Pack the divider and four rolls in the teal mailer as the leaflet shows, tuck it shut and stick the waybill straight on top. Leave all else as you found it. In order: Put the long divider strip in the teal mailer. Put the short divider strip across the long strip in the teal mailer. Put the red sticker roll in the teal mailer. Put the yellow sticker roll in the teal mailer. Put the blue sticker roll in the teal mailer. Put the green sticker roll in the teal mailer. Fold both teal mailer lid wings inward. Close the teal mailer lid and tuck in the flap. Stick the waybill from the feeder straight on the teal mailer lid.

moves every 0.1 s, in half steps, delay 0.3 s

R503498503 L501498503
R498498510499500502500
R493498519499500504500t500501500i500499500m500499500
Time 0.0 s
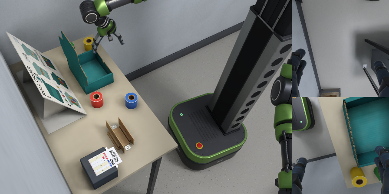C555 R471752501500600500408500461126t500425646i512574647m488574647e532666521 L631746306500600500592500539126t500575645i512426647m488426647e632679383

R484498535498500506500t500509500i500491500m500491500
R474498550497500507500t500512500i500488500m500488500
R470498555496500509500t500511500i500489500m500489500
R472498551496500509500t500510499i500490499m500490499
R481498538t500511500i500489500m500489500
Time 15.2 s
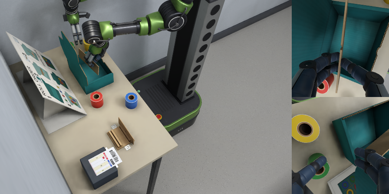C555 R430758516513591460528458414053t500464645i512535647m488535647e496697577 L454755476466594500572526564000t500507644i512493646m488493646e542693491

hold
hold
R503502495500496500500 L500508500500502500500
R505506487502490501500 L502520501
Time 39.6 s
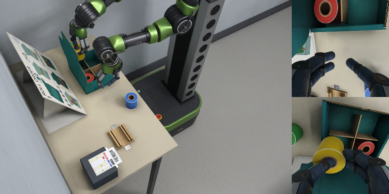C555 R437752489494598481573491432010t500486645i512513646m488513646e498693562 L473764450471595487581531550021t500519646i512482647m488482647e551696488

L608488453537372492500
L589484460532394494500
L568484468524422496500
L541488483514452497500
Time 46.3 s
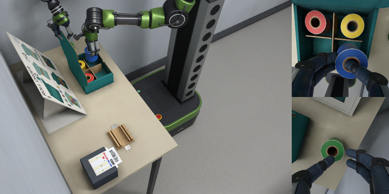C555 R411763525496600492411500545021t500481645i512519646m488518647e473687573 L451759495500599485446513583010t500514645i512487646m488487647e547695498

R499546497 L504548500
R501546498 L504532500
R503538499t500505500i500495500m500495500 L504520500t500492497i500506498m500507498
R503528499 Lt500499500i500501500m500501500
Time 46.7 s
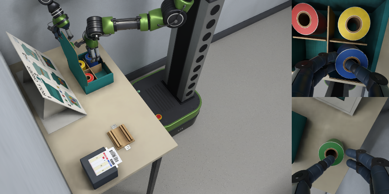C555 R410768524497600492411500545021t500481645i512519646m488518647e472686572 L451770494500599485446513583010t500514645i512487646m488487646e545695498

R504518500t500505500i500495500m500495500 Lt500501500i500499500m500498500
Rt500499500i500495500m500495500 Lt500503500i500497500m500497500
Ri500495500m500499500 L502500501t500503499i500497499m500497499
Rt500507497i500496498m500495498
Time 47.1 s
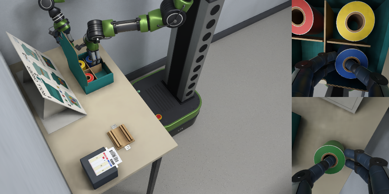C555 R410774524497600492411501545015t500484646i512516647m488515647e468683571 L451773494500599485446513583011t500515645i512487647m488486647e544694498

Rt500514495i500494497m500492497 Lt500502500
Rt500516494i500492496m500490496 Li500499500
Lt500502500
Ri500490496 Lt500502500
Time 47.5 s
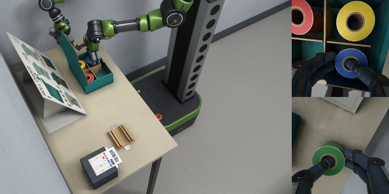C555 R410775524496600492411500545013t500483646i512512647m488513647e467682570 L451773494500599485446513583017t500517645i512484646m488483646e544694498

hold
Lt500502501
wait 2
R503490499 L504496498
R503480499 L505492496t500501501
R505464499499502502500 L506482494
R509448496496506502500 L510470492498502499500t500499500
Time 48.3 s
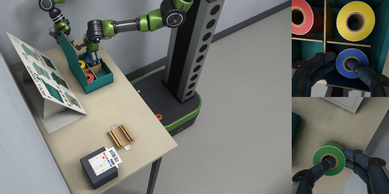C555 R410775524496600492411500545010t500486645i512513646m488513647e467682570 L451773494500599485446512583019t500519645i512483646m488482646e544694498

R520434491494510506500 L518456483493512503500
R534426486491516507500t500514494i500489496m500489495 L530448469489528507500t500503499i500495500m500496500
R554422476493520508500t500515494m500488495 L554450449478552513500t500508499i500491500m500492500
R573422467494524506500i500489495 L580456429470572519500t500507500
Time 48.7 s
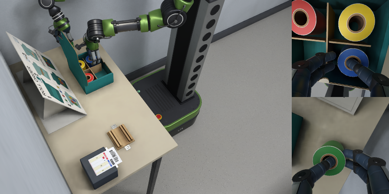C555 R410772524496600492411500546010t500486645i512513646m488513647e471685572 L451772494500599485446513583020t500520646i512483646m488482646e545695498

R596426448499526506500 L602462416464586521500
R614432431503530507500 L615464413462592521500
R623450413507530504500 L621462419461592518500t500501500
R623468401511532502500 L618458428462586517500
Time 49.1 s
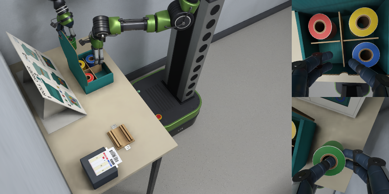C555 R417759520491599489417498555010t500486645i512513646m488513646e484692576 L458763487489597476466519592032t500525645i512476646m488476646e555698498

R618488393512532500500 L597460447468570514500
R612502388512532500500 L574468463478552510500
R604508385507530500500 L543480479
R597512388505528499500 L522490490493514500500
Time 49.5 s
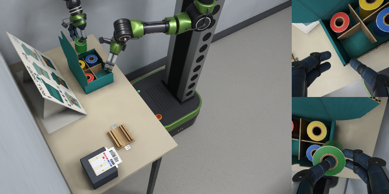C555 R433751510486599493425494566010t500486645i512513646m488513646e497697578 L473758474467589469505534594035t500527646i512474646m488475646e576701501

R581510408503522499500
R560506431501516498500
R536502459
hold
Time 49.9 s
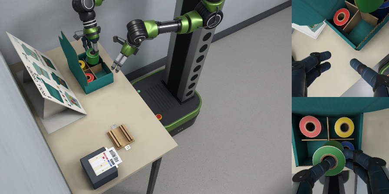C555 R452752490486599503440489579010t500486645i512513646m488513646e501696572 L484753468453583470528546584036t500527645i512474646m488474646e585700505

hold
hold
hold
hold
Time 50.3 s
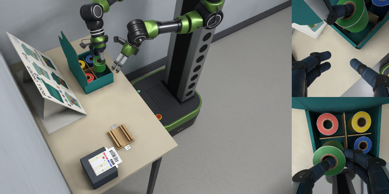C555 R460753481487599505445488583010t500486645i512513646m488513646e502695567 L485753468454583470529547584036t500527645i512474646m488474646e585700505

hold
hold
R501498503
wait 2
R501508503500502500500
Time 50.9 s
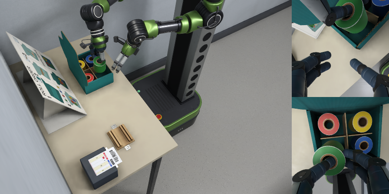C555 R460753481487599505445489583010t500486645i512513646m488513646e502695567 L485753468454583470529547584036t500527645i512474646m488474646e585700505

R502520504
R502540504501502498500
R502556504
R501568503
R501574503
R501568503
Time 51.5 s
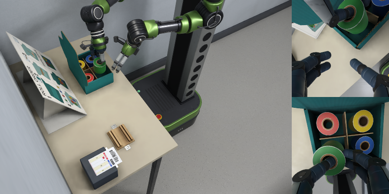C555 R460755481487599505446489583010t500486645i512513646m488513646e502695567 L485753468454583470529547584036t500527645i512474646m488474646e585700505

R502556504
R502538504
R502526504t500511495i500492497m500491496
R502514501t500504499i500497499m500497499
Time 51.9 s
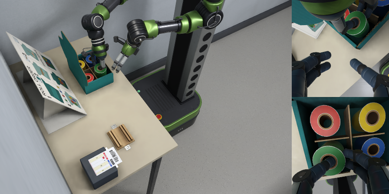C555 R460766481488599506446489583010t500486645i512513646m488513646e501695566 L485753468454583470529547584036t500527645i512474646m488474646e585700505

Rt500499500i500501500m500501500
Rt500498500i500502500m500502500
Rt500497500i500503500m500503500
hold
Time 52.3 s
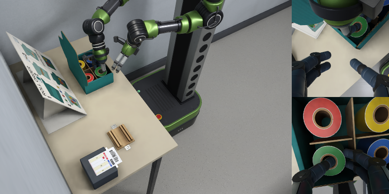C555 R460773481488599505446489583010t500486645i512513646m488513646e500694565 L485753468454583470529547584036t500527645i512474646m488474646e585700505

hold
Rm500501500
R501500503
hold
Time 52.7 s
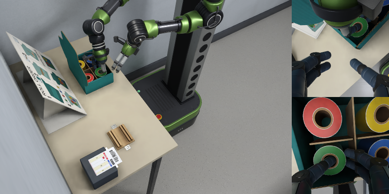C555 R460773481488599505446489583017t500483645i512516646m488516647e500694565 L485753468454583470529547584036t500527645i512474646m488474646e585700505

hold
R501496503
R500494504
R499484506
R495476509500498500500t500499500
R489462510498494503500i500501500
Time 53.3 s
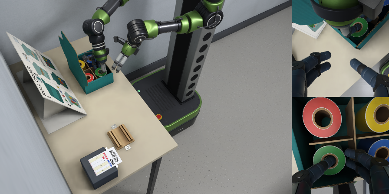C555 R460773481488599505446489583018t500482645i512517646m488517647e500694565 L485753468454583470529547584036t500527645i512474646m488474646e585700505

R482450515499486506500t500496500i500504500m500504500 L499498502
R465436523500470516500t500492500i500509500m500509500 L489492496
R448424532500454523500t500492500m500508500 L474484489
R432408543502442527500 L453468481
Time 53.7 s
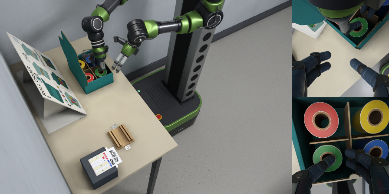C555 R458769482487599505445489583019t500481645i512517646m488517647e500695566 L485753468454583470529547584036t500527645i512474646m488474646e585700505

R421396553506436529500 L433452471
R423390559507438527500 L417436467500502500500
R423390559507442527500 L406422462
R420394555505444526500 L399416458
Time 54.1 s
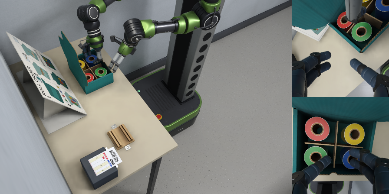C555 R450757487474597499428481567035t500473645i512525646m488525647e501696570 L480750466453583470529547584036t500527645i512474646m488474646e581701503

R413402543502442527500 L396416456
R406418525497440528500 L399428455
R403438507492440528500 L406442458
R418460493491450523500 L424460464500498500500
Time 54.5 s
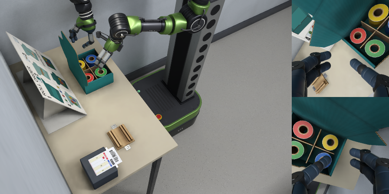C555 R436739496461592491414468539036t500473645i512526646m488526647e499696572 L465738459453583470529547583036t500527645i512474646m488474646e566700497

R437476488491462518500 L442474472
R464488490 L466486482
R484492495496488507500
L497494498
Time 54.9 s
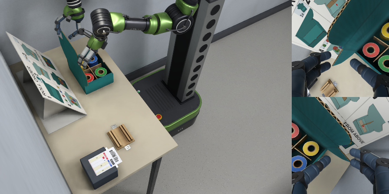C555 R421730496455585474411457513036t500473645i512526646m488526647e493695571 L450730452454583470529546584036t500527645i512474646m488474646e550695489

hold
hold
hold
hold
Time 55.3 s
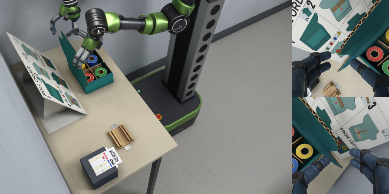C555 R418729495454583469412454508036t500473645i512526646m488526647e491694571 L447729451454583470529546584036t500527645i512474646m488474646e545694487

hold
R500510500 L500510500
R500524500 L500524500
R498540499 L500538500
R500546500498504499500 L500544500501498503500
